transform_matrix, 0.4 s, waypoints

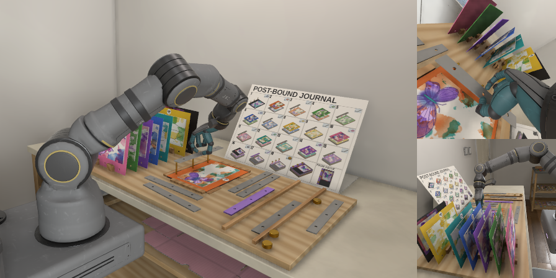R 519 40 901, -3 -2 -100, 5 100 -2, 8, tips 14 24 91, 16 55 92, 4 34 54. Base. Camera -280 -631 1254, 75 60 -28, 64 -77 5
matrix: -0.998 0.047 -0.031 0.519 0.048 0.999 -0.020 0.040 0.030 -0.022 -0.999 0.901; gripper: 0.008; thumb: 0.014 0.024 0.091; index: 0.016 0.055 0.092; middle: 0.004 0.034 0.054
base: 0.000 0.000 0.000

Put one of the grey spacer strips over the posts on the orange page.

matrix: -0.998 0.049 -0.034 0.515 0.049 0.999 0.002 0.063 0.035 0.001 -0.999 0.895; gripper: 0.000; thumb: 0.017 0.044 0.080; index: 0.018 0.038 0.081
